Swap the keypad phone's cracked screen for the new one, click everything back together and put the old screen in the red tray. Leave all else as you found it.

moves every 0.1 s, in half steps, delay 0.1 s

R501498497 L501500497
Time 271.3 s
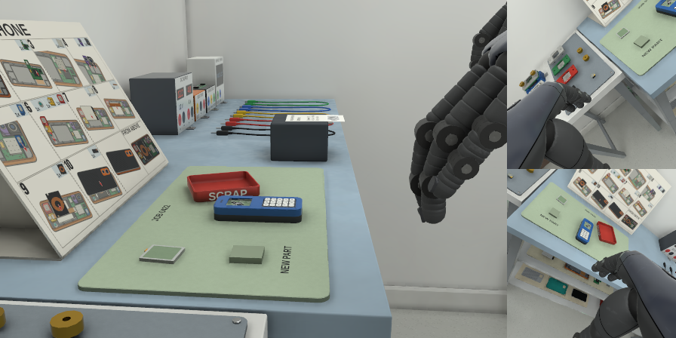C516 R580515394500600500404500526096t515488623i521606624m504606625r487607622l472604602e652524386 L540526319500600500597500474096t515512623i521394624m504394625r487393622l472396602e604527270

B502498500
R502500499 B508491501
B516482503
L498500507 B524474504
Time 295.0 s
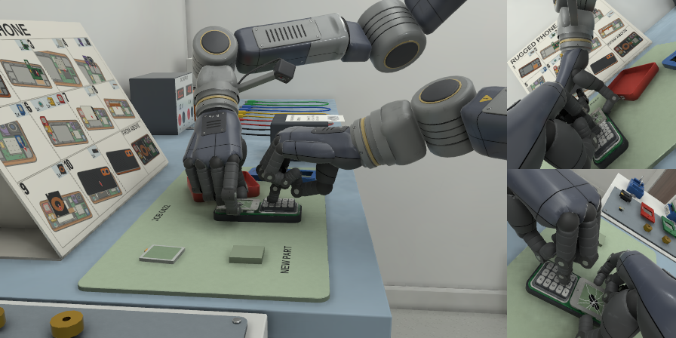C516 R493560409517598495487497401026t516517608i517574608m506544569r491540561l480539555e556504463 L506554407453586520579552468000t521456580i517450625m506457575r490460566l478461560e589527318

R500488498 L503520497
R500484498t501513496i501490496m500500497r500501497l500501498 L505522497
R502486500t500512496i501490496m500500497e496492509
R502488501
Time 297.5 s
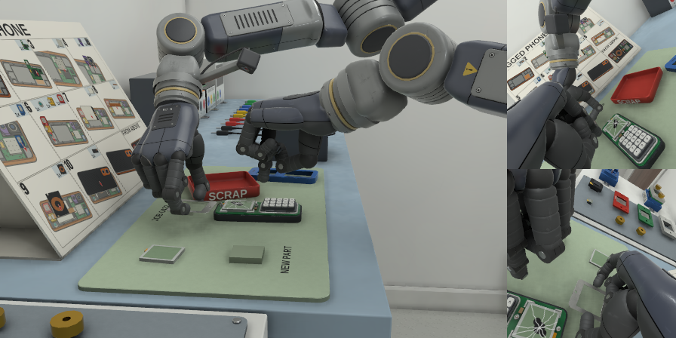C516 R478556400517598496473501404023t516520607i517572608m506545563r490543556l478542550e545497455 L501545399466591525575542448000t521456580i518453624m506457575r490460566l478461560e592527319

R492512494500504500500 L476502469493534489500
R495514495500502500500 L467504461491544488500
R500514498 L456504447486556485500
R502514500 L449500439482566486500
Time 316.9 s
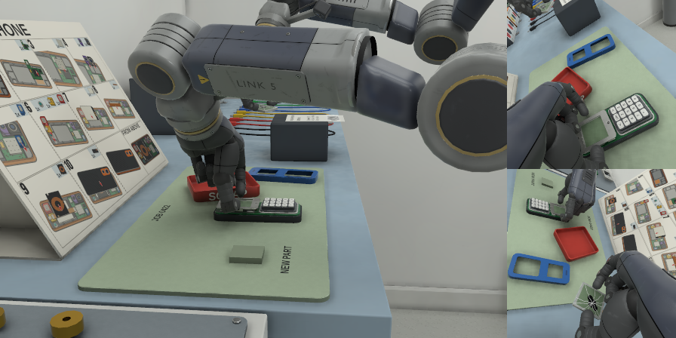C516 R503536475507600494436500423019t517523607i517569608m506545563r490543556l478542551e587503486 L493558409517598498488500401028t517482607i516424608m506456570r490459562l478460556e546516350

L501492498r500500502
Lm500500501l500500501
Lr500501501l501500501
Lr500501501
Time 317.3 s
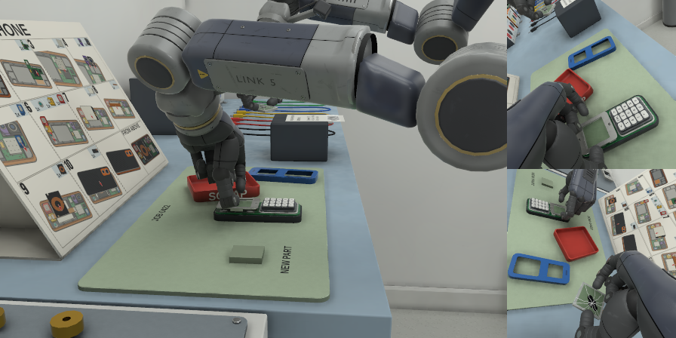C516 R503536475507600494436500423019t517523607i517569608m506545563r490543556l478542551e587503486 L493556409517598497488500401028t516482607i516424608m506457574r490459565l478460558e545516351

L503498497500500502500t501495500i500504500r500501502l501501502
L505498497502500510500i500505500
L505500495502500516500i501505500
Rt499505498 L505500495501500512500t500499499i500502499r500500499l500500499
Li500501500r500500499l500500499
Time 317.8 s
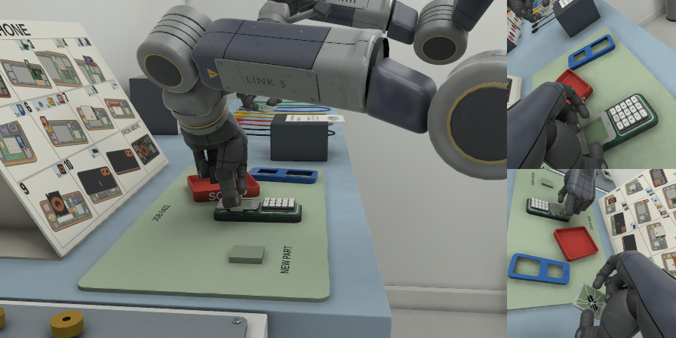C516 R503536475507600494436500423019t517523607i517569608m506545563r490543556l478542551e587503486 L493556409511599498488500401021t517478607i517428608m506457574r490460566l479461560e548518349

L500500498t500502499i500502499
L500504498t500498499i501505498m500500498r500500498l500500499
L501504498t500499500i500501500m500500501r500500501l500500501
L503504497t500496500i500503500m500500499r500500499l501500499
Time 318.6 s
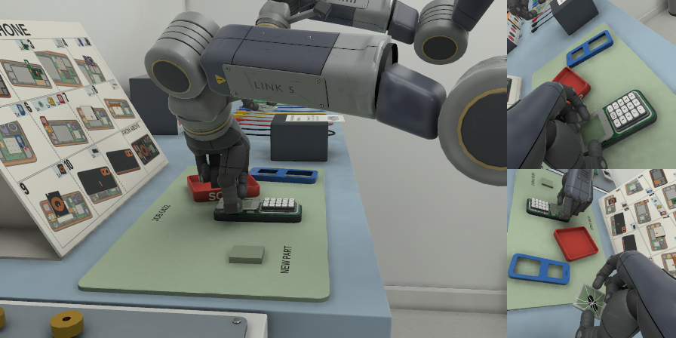C516 R503536475507600494436500423019t516523607i517569608m506545563r490543556l478542551e587503486 L494558409509600499488500401017t517476605i517432606m506457574r490460566l479461559e549519349

L501526498500500500500
Li499496503
L503526495
L503524495t499502503i499495504
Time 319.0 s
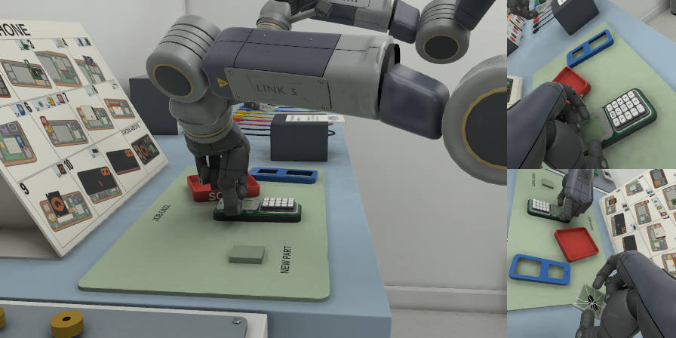C516 R503536475507600494436500423019t516523607i517569608m506545563r490543556l478542551e586503486 L493559409508600500489501401017t517476604i517431605m506457574r490460566l479461560e549519349

L503512497
L503502497i499495505
L503500497t499503504
Lt499503503i499495503
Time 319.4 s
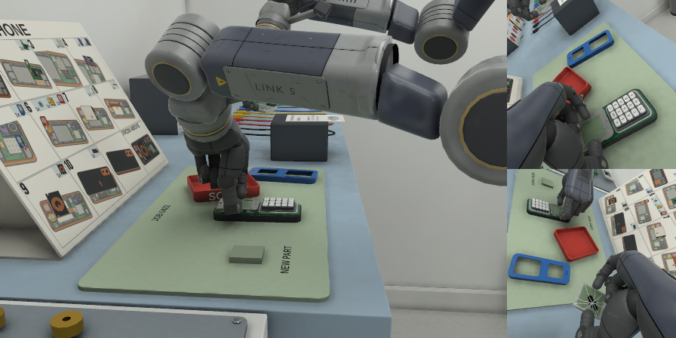C516 R503536475507600494436500423019t516523607i517569608m506545563r490543556l478542551e586503486 L493558409508600500489501401018t517476606i517430607m506457574r490460566l479461560e549519349

hold
hold
L503492495t499506501i498493501
L504478499t498516505i497483506
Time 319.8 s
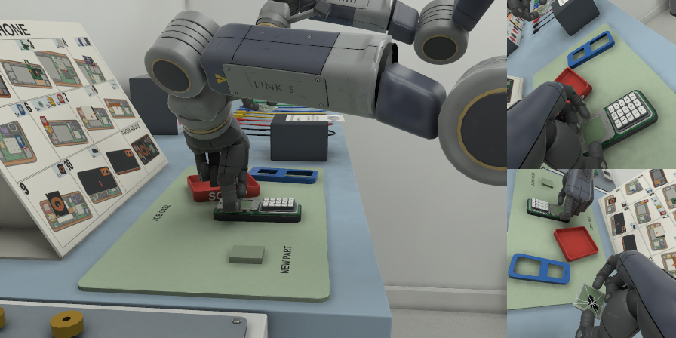C516 R503536475507600494436500423019t516523607i517569608m506545563r490543556l478542551e587503486 L493558409508600500488501401020t516477608i517428609m506457574r490460566l479461560e549519349

L508462516t497517510i498484510
L517458535500504500500t499510509i500492508
L524478556500506502500t499502505i501501504
L530500571500508502500
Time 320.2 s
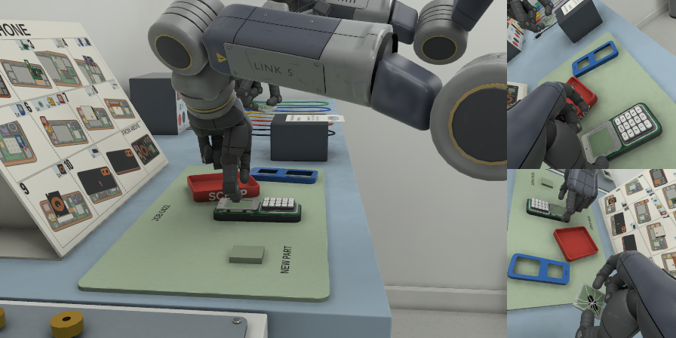C516 R503536475507600494436500423019t516523607i517569608m506545563r490543556l478542551e586503486 L495551413509600499487500401046t514494617i514410619m506457574r490460566l479461560e548518351

L532504577500508502500t501499500e499484537
L532500578500508502500
L532500578500508502500
L532500577503508503500
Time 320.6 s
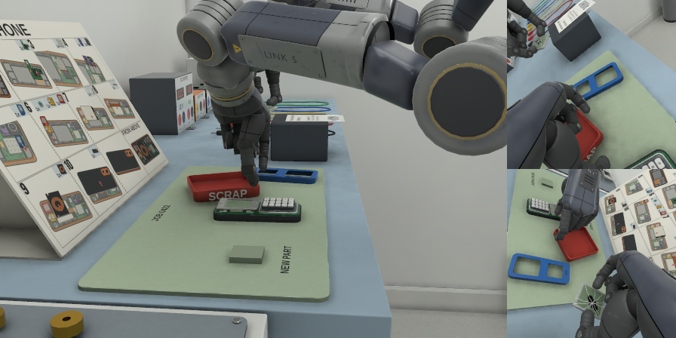C516 R503536476507600494436500423019t516523607i517569608m506545563r490543556l478542551e587503486 L501552430507600498481500402043t515493618i515413620m506457574r490460566l479461560e548514358

L534502576503508503500
L533504572500508502500
L524510556500506502500
L515512535502504501500
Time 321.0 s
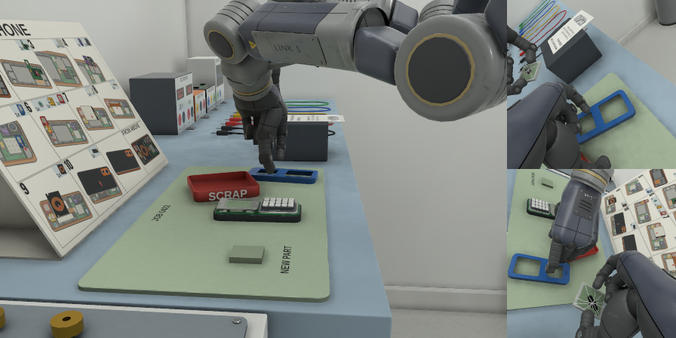C516 R503536475507600494436500423019t516523607i517569608m506545563r490543556l478542551e587503486 L508552447506600498475499403043t515493618i515413620m506457574r490460566l479461560e546509367

L508508516
hold
hold
hold
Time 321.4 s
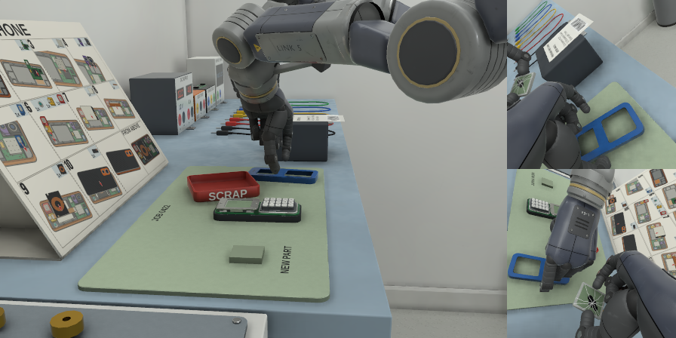C516 R503536475507600494436500423019t516523607i517569608m506545563r490543556l478542551e587503486 L510554453505600499473500404043t515493618i515413620m506457574r490460566l479461560e546506370

hold
hold
L503516495t500495493i500505492
L502530493
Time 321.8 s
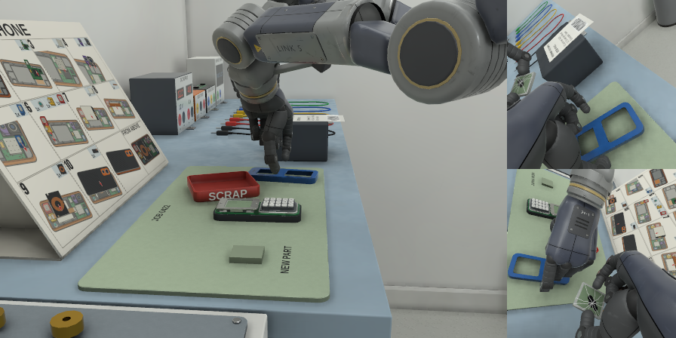C516 R503536475507600494436500423019t516523607i517569608m506545563r490543556l478542551e587503486 L510555453505600499473500404043t515493618i515414619m506457574r490460566l479461560e546507370

L503528495t500495492i500504492
L501518498t501495494i501504494
L501508498t501495495i501505496
L501502498t501496497i501505498
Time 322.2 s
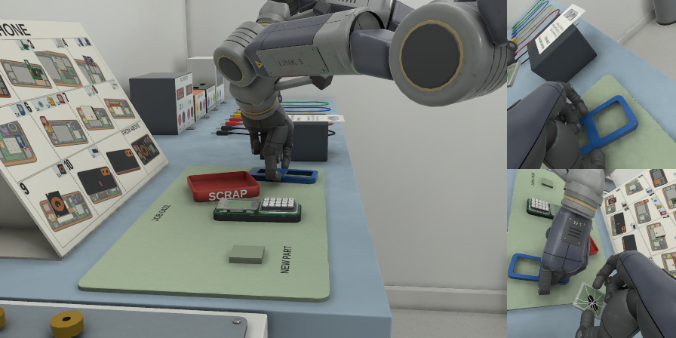C516 R503536475507600494436500423019t516523607i517569608m506545563r490543556l478542551e587503486 L510561452505600499473500404031t516485608i516421608m506457574r490460566l479461560e546507369

Lt501496499i500499501
Lt500498500i500502499
Lt500496500i501504499m500500498r500500498l500499498
Li501505498m500500497r500500497
Lt500496499i501505499m500500497l501500497
L501498498i501506499m500500497r500500497l501500498
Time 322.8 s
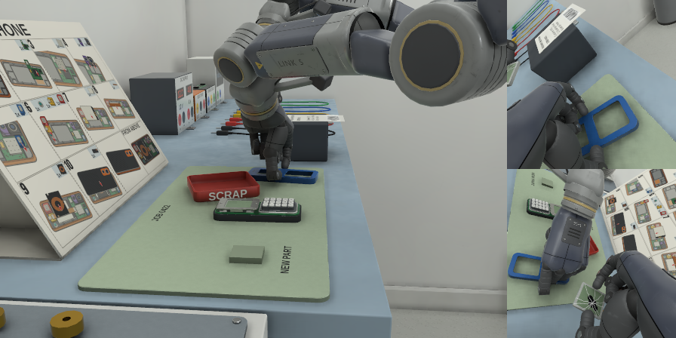C516 R503536475507600494436500423019t516523607i517569608m506545563r490543556l478542551e587503486 L510561452505600499473500404028t516482607i516423607m506457572r490460564l478460558e546507369

L501494498t500495499m500500497l500500498
L501484496t500494498i501507498m500500497r500499497l500499498
L498464484
L495452470500498500500t500492498i501509497m500500497r500499498l500499498
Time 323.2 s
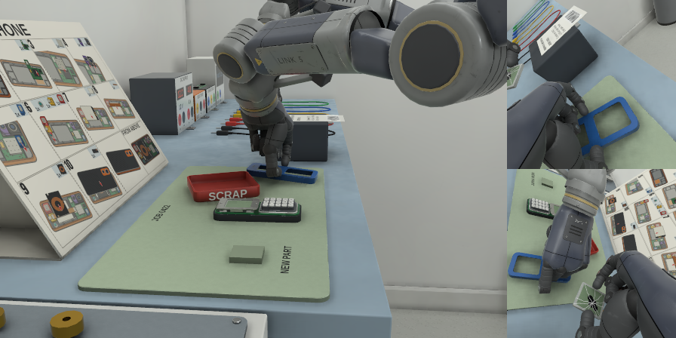C516 R503536476507600494436500423019t516523607i517569608m506545563r490543556l478542551e587503486 L510558452505600499473500404028t516482607i517423608m506456568r490459561l478460555e546507369

L489464447500494498500
L486484427499492496500t500492498i501511497m500499498r500499498l500499498
L481496418499492496500
L481500416499492496500t500490498m500499498r500499498l500499498
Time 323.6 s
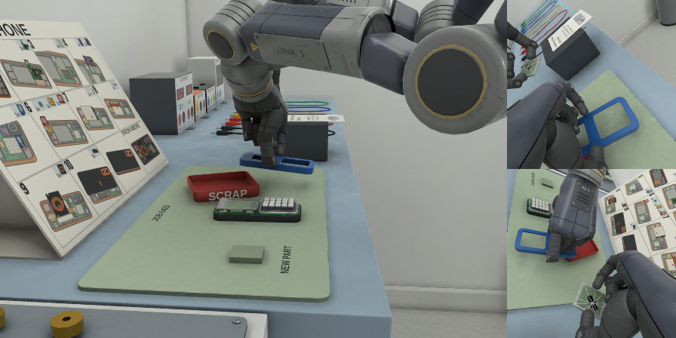C516 R503536475507600494436500423019t516523607i517569608m506545563r490543556l478542551e587503486 L507552439506600499478500402028t517482607i516423608m506456565r490458558l478459553e548512363

L481500416499492496500
L481500416499492496500
L481500416498492499500
L481502418498492499500t500490497m500500499r500499499
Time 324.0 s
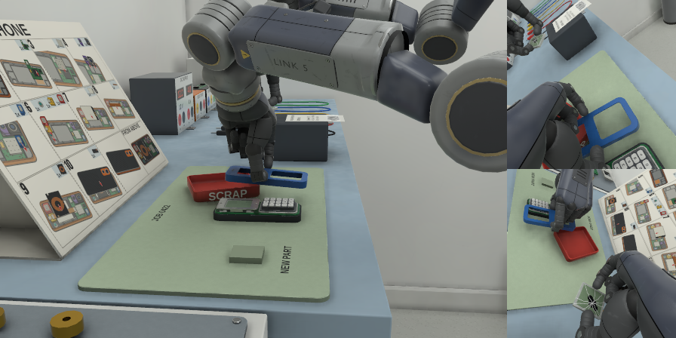C516 R503536475507600494436500423019t516523607i517569608m506545563r490543556l478542551e587503486 L502552421509600499484501401028t516482607i516423608m506455564r490458557l478458551e550518353

L486506436500494498500
L491508457500496498500
L498506478
L500502492
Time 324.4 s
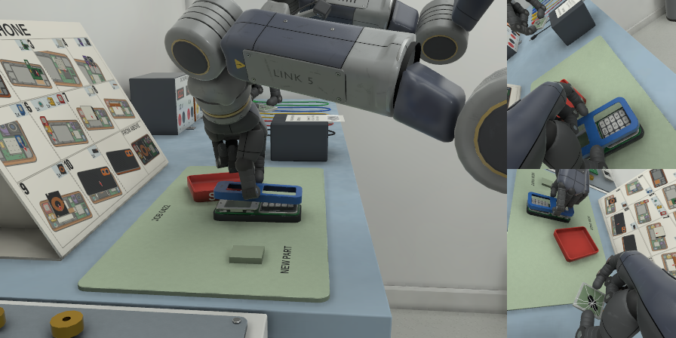C516 R503536475507600494436500423019t516523607i517569608m506545563r490543556l478542551e587503486 L500554409510599499489500401028t517482607i516423608m506455563r490457556l478458551e553521348

hold
hold
L500502498499502494500
L500504498499502490500
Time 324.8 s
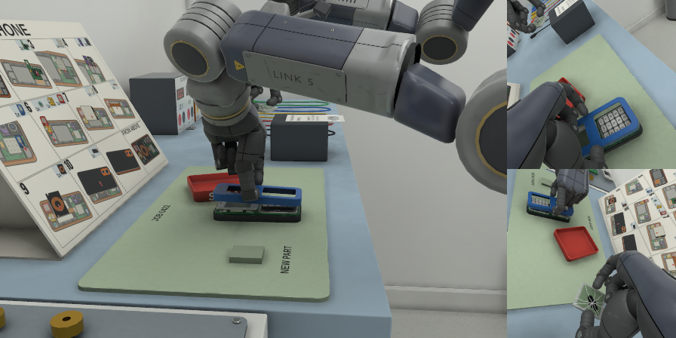C516 R503536476507600494436500423019t516523607i517569608m506545563r490543556l478542551e587503486 L499554409511599498488500401028t517482607i516423608m506455563r490457556l478458551e553521347

L500506498
L501510498500500498500
L501510498
L503510497
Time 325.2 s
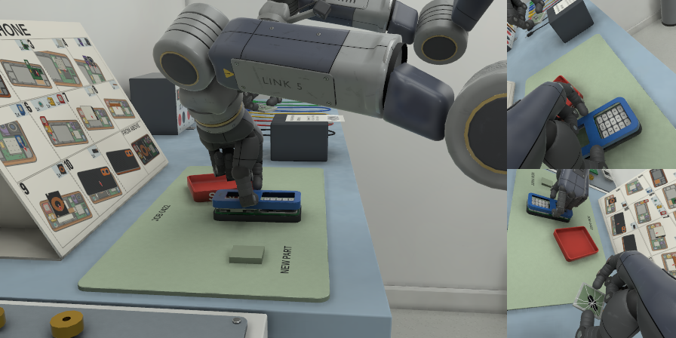C516 R503536475507600494436500423019t516523607i517569608m506545563r490543556l478542551e587503486 L499556408515599498488500401028t517482607i516423608m506455563r490457556l478458551e551520348

L501508498
L502504500
hold
hold
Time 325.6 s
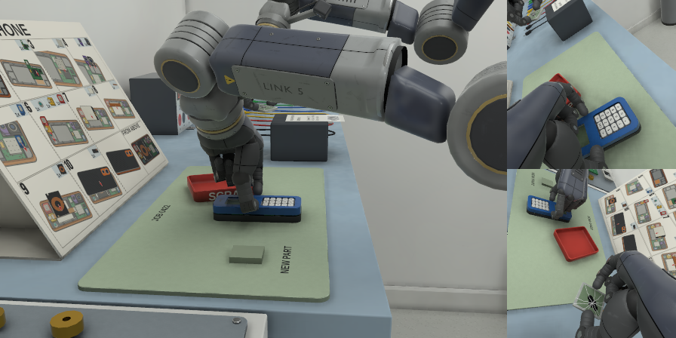C516 R503536475507600494436500423019t516523607i517569608m506545563r490543556l478542551e587503486 L499558409515599498488500401028t517482607i516423608m506455563r490457556l478458551e551520348

hold
L501500498t499491498
Lt500496499i501505499
L501498498t500501500i500499500
Lt500502500i500498500
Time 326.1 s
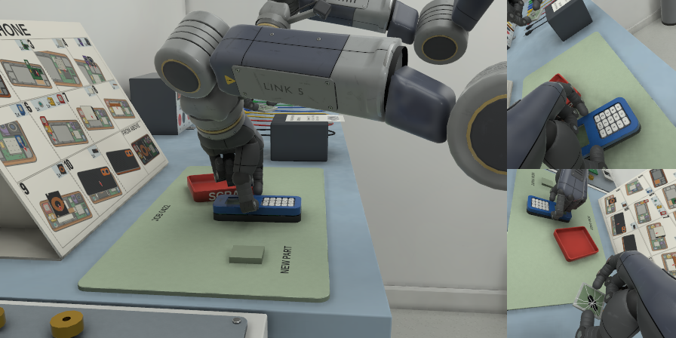C516 R503536475507600494436500423019t516523607i517569608m506545563r490543556l478542551e587503486 L499558409515599498488500401028t516482607i516423608m506455563r490457556l478458551e551520348

Lt500503502i499496503
Lt499504503m500501502r500501502l500501501
Lt499503502m500501506r500502503l501502503
L501496498m500502507r500503504l501502506
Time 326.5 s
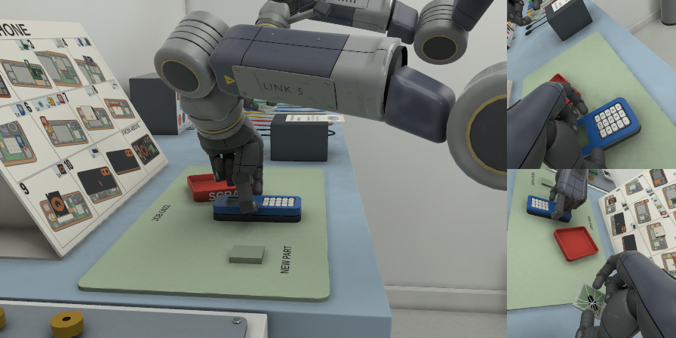C516 R503536475507600494436500423019t516523607i517569608m506545563r490543556l478542551e587503486 L499558409515599498488500401033t516485609i515420610m506455563r490457557l478458551e551520348

L501494498m500501507r500501505l500501504
L501490498m500500505l500500502
L501490498m500499504r500500504l500500502
L501492498r500500502
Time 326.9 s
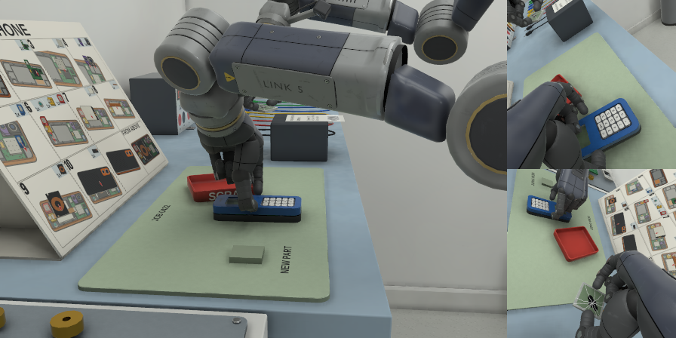C516 R503536475507600494436500423019t516523607i517569608m506545563r490543556l478542551e587503486 L499557409515599498488500401034t515487610i515419611m506457572r490459562l478460556e551520348

Lr500500502
Lr500500502l501500501
hold
Lt500499499i500502498l501501501
L503500497501498504500t502490497i502510497
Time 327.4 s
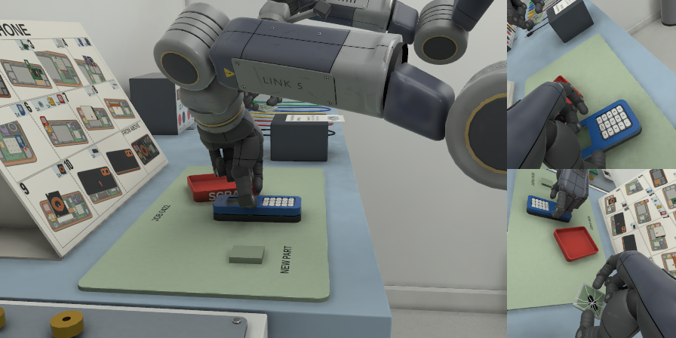C516 R503536475507600494436500423019t516523607i517569608m506545563r490543556l478542551e587503486 L499556409515599498488500401034t515487610i515419611m506456574r490459566l479460559e551520348

L503500497503498512500t500498500i500502500
L503500497503498512500t500501499i500499499
L503500497t500499499i500504499
L501502498t501492498i501507498
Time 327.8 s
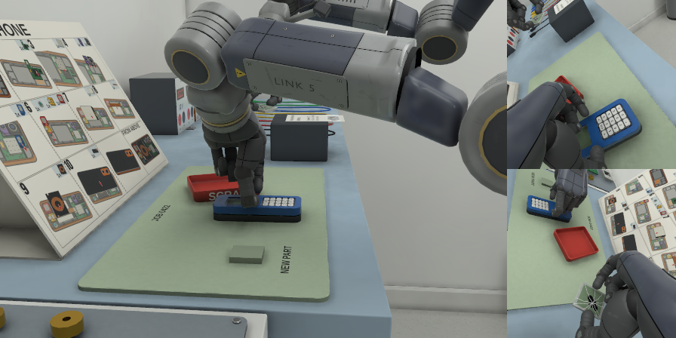C516 R503536475507600494436500423019t516523607i517569608m506545563r490543556l478542551e587503486 L499556408509600499489500401029t516483609i516423609m506456574r490459566l479461559e553521347

L500504498t500496498i500502498r500500499
Lt500500499i500501499r500501500
L501502498t500499499i500502500
L503508497
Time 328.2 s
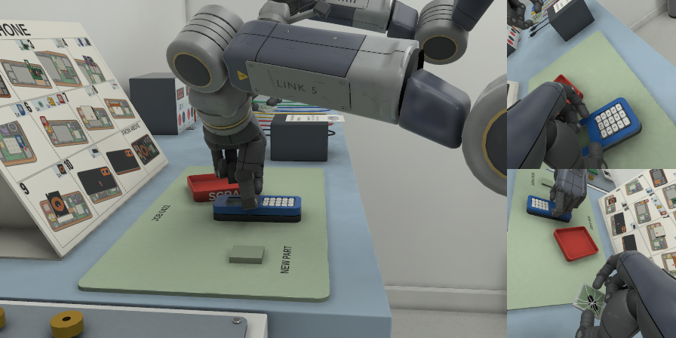C516 R503536475507600494436500423019t516523607i517569608m506545563r490543556l478542551e586503486 L499557408509600499489500401022t516479606i517427607m506456574r490460566l479461559e554521347

L503516497t501497500
L503518497i500502500r500499499
L503526495t501494500i501505499m500500497r500500498l500499498
L503530495t501491499i501508498r500500497l500500497
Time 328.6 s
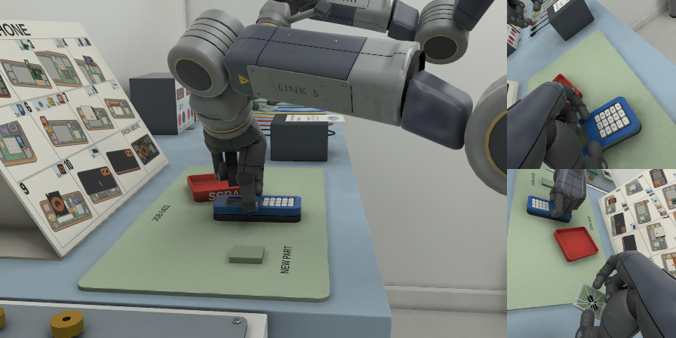C516 R503536475507600494436500423019t516523607i517569608m506545563r490543556l478542551e587503486 L499558409508600500489501401018t517477605i517431606m506456574r490460566l479461559e554521347

L503532495m500500497r500500497
Li500504501m500500497r500500497l501500497
Lt500499503i499499502m500500497r500500497
L505516495t500502504i499497503m500500497r500500497l501499498
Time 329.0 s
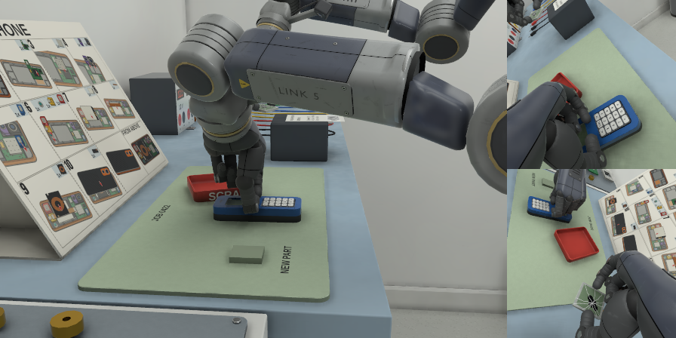C516 R503536475507600494436500423019t516523607i517569608m506545563r490543556l478542551e586503486 L499559409508600500490501401008t517470601i518438603m506456570r491460562l479461556e554521347

L505500495t500503504i499496503m500500497r500500497l500500498
L505496495t500504504i499496503m500500497r499499498l500499499
Li499496502m500500499l499499500e504500507
L505500497t500503502m500500501r499499501
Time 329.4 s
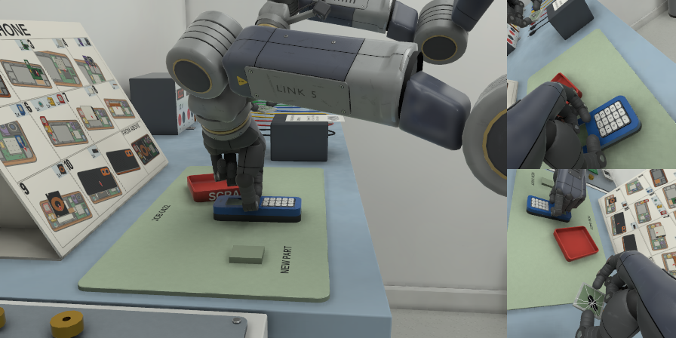C516 R503537476507600494436500423019t516523607i517569608m506545563r490543556l478542551e586503486 L499558409509600499489500401010t517471604i518435606m506456566r490460559l479460553e554521347

Lt500503501m500500503r500499502l500500502
Lt500503501i500499501m500500503r500500502
R496502483 L501492498t500504505i499497505m500500503r500500502l501501502
R486506462500498500500 L501478496t500511514i498488514m500500504r500500502l501501503
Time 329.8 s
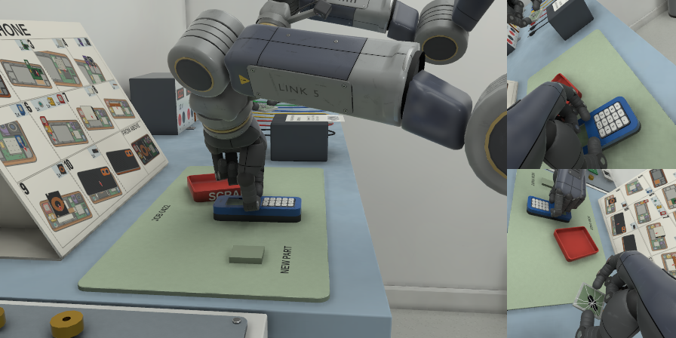C516 R503536475507600494436500423019t516523607i517569608m506545563r490543556l478542551e587503486 L499558409509600499489500401014t517473605i517433607m506456568r490459561l478460555e554521347

R479514441500496500500 L506466484500494502500t498521517i498481516m500500505r500501503l500501504
R474526430502494500500 L512464464501482504500t499520513i499481512r500501503l500501503
R471536427e475508482 L516464449499474504500i500488505r500500502l500500502
R473542426500496502500e476510479 L518462440499470504500t499506501r500500502
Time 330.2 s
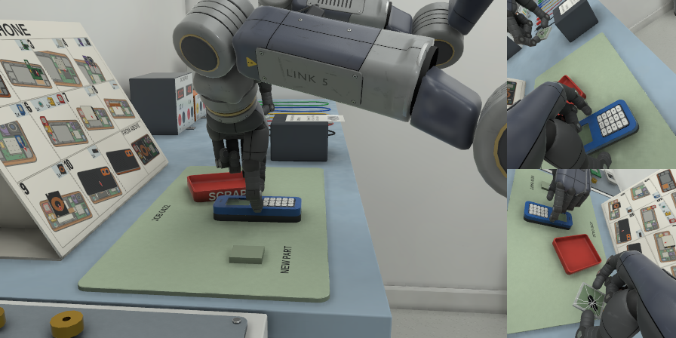C516 R498540465507600495439500421019t516523607i517569608m506545563r490543556l478542551e583505483 L500552405507600500495500400043t516492623i515413624m506457574r490460564l478461559e557523345

R474546428500494502500e473512476 L518456440499470504500
R474546428e471510474 L516448442499470504500r500500501
R472542429500496500500 L516444442499470504500
R471534427500494500500 L518446440499470504500
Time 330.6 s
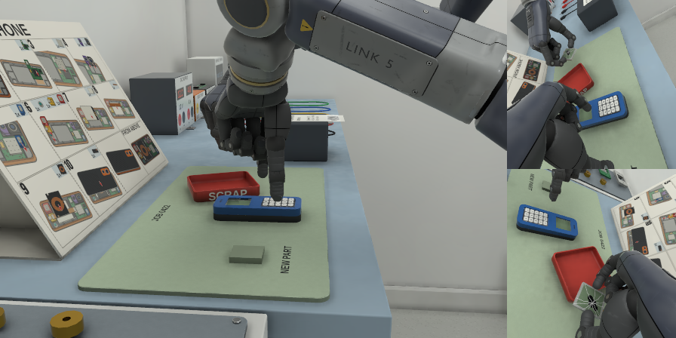C516 R492550449507600495441501419019t516523607i517569608m506545563r490543556l478542551e577507478 L504542392503600501518500402051t515498624i515408626m506456574r490460566l478461560e566526339

R476522436 L517460444499472504500
R483510451499498502500 L513478455499478502500
R491510473 L510492475498488500500
R498518490 L504498491498496500500
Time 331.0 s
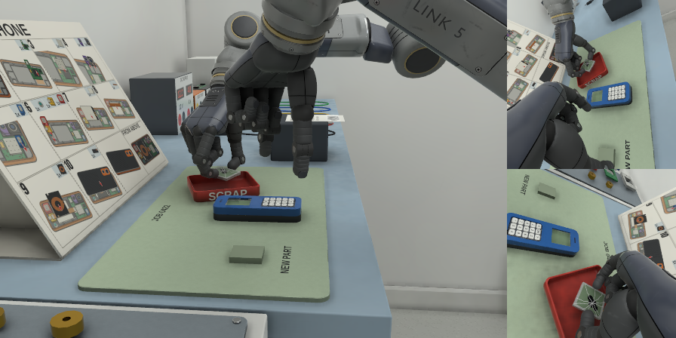C516 R486556435508600495444500417019t516523607i517569608m506545563r490543556l478542551e570508473 L507533381500600501538501408051t515498624i515408626m506456574r490460566l478461560e572527335

R502520500
R502516501
R502510500
R501506498
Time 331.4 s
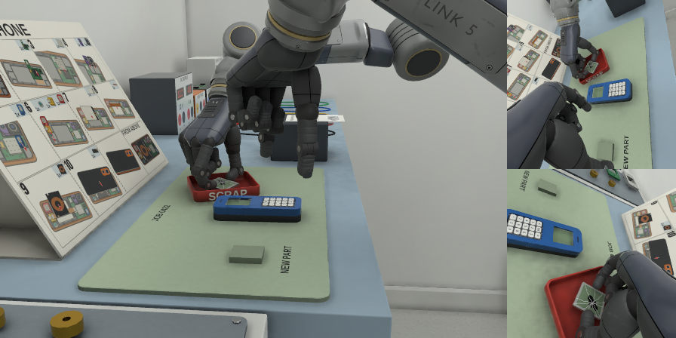C516 R486560434507600495444500417019t516523607i517569608m506545563r490543556l478542551e570509472 L507533380500600500540500408051t515498624i515408626m506456574r490460566l478461560e572527335

hold
R502500500t500505497i501493498
hold
R502500500
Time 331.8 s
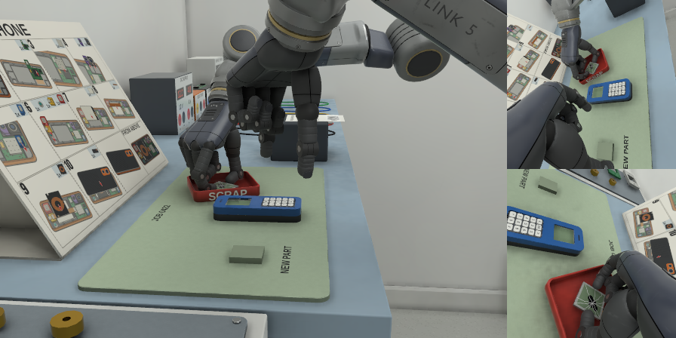C516 R486561434507600495444500417019t517523607i517569608m506545563r490543556l478542551e570509471 L507533380500600500540500408051t515498624i515408626m506456574r490460566l478461560e572527335

Ri501493498
Rt500502499i501497499
R502498500t500499500i500500499
R502496500t500498501i500502500
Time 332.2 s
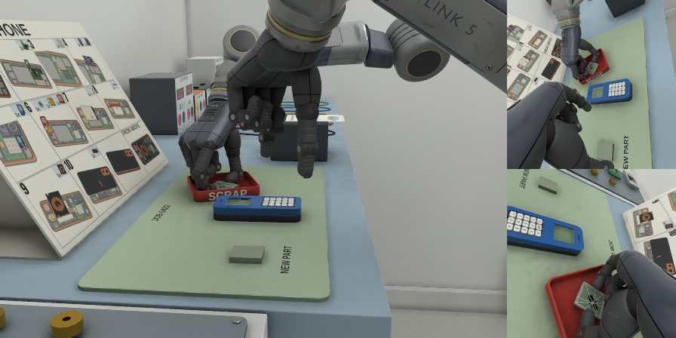C516 R486561434507600495444500417018t517524606i517569608m506545563r490543556l478542551e570509471 L507533380500600500540500408051t515498624i515408626m506456574r490460566l478461560e572527335

R501492498t499496500i499503500
R501486498t499494500i499507500m500500502r500499501l500499501
R502480500t498489507i498513508m500499505r500500503l501497503
R502470500t499490509m500500506r500499504l500498505
